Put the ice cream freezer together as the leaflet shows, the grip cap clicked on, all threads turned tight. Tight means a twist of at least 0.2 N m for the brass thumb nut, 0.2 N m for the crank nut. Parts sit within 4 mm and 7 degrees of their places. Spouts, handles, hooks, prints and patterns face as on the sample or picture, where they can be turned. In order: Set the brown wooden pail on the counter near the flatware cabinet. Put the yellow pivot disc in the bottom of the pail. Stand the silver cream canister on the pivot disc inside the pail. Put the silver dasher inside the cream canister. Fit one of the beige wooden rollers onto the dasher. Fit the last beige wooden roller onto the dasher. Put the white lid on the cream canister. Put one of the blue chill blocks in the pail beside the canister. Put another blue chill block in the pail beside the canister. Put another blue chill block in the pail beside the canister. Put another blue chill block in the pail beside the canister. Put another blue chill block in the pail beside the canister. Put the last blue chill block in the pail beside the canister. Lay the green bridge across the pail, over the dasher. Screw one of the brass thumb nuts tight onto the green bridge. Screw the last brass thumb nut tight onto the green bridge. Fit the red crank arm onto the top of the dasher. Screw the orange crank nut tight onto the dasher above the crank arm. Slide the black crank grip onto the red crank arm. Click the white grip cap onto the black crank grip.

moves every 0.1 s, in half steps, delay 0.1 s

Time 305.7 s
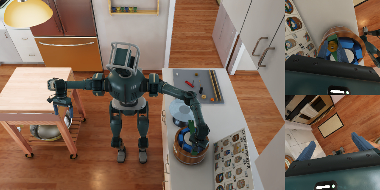C547 R373787468499591458407515533110e337783538 L587822427500600500427500568027e583780501

L500500500502596501500
L500500500502596501500
L500500500502596501500
L500500500502594501500e500498500
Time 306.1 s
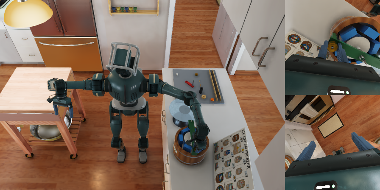C547 R373786468499591458407515533110e337784538 L587822427500600500488500599027e583781501

L500500500502590501500
L500500500502576501500
L500500500500554500500
L500500500500534500500
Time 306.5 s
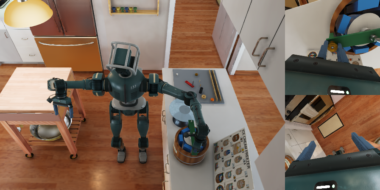C547 R373787468499591458407515533110e337783538 L587822427499600500549501587027e583781501

hold
hold
hold
L500500500500504500513
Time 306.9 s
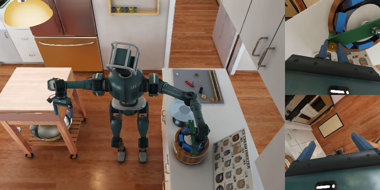C547 R373787468499591458407515533110e337783538 L587822427499600500560501580027e583781501

hold
hold
hold
hold
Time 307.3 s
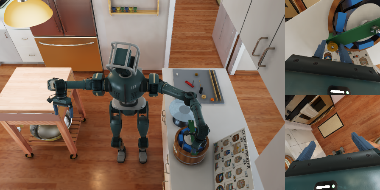C547 R373787468499591458407515533110e337783538 L587822427499600500562501579040e583781501

hold
L501484503500498500500
L504468505500492500500
L516456509500470500500
L532458517501446498500
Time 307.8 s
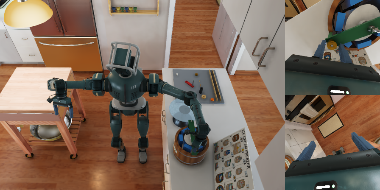C547 R373787468499591458407515533110e337783538 L587819428499600500560501580040e583780501

L544478524501426498500e509486516
L550504529500414500500e520498527
L550526529500414500500e525512530
L545538527500424500500e524518527
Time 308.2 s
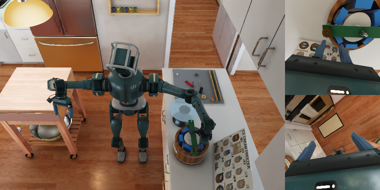C547 R373787468499591458407515533110e337783538 L596814432500600500513500599040e585778504

L530536516500448500500
L516530509500472500500
L505516503500488500500
hold
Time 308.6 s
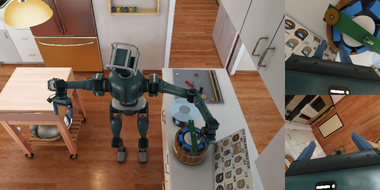C547 R373786468499591458407515533110e337784538 L603821436499600500473500596040e589781509

hold
hold
B500500504
B500500512
L500502500 B501500520
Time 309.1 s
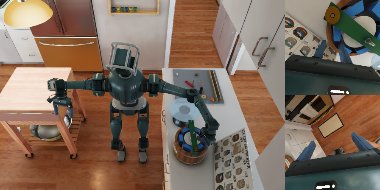C547 R373787468500591458407515532110e337784537 L603822437500600500471500596040e589782509

B502500528
B503500537
L500500500 B503500544
B504500551
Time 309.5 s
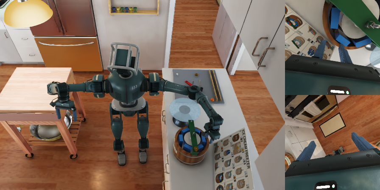C547 R381787460503591458404515525110e340784526 L613822447500600500463500593040e594782518

B504500558
B504500563
B504501568
B505501574
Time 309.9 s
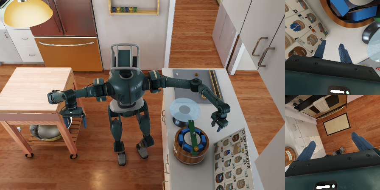C547 R400787445510591459401515508110e348784503 L631822471500600500448500585040e600782538

B506500577
B506500580
B505500582
B505501583
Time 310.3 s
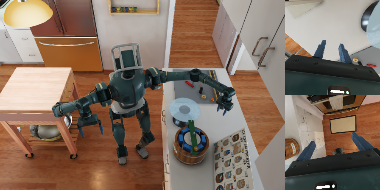C547 R429787430519591463402515486110e366784475 L648822508499600500430500571040e603782566

B506501583
B506500584
B505500581
B505500579
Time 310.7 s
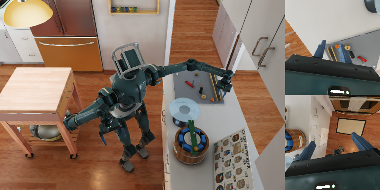C547 R465787422528591468409514462110e392784450 L657822552500600500414500552040e598782597

B505501576
B505500573
B505500568
B505500563
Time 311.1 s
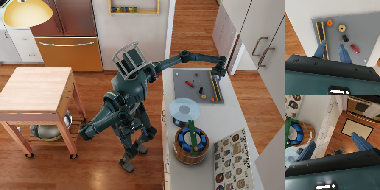C547 R498787422534591476420514442110e420784433 L655822593500600499405500531040e588782623

B504501556
B503500549
B503500543
B503500535
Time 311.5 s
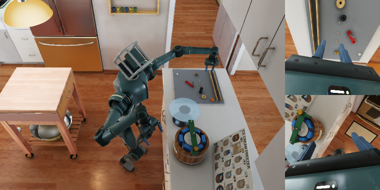C547 R522787428538591482431514429110e444784425 L648822623500600499401500514040e576782641

B502500527
B501500518
B500500511
hold
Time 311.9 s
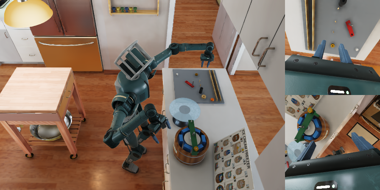C547 R534787432539591485437514423110e456784422 L642822637500600499400500505040e569782649

hold
hold
hold
hold
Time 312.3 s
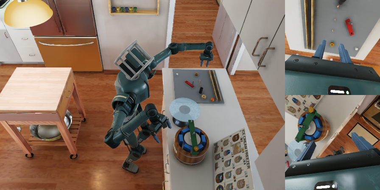C547 R534787432539591485438515423110e457784422 L641822638500600500400500505040e569782650

L499502506500490500500
L499508515500476500500
L496524528500456500500
L494542540500440500504
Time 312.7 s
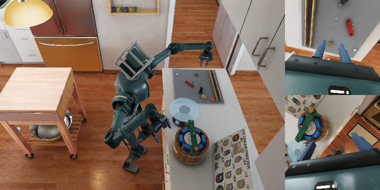C547 R534787432539591485438515423110e457784422 L641824641500600499400500492040e568782650

L493556546500428500500
L492566553500420500500
L492572553501416498500e482522524
L492576553501416498500
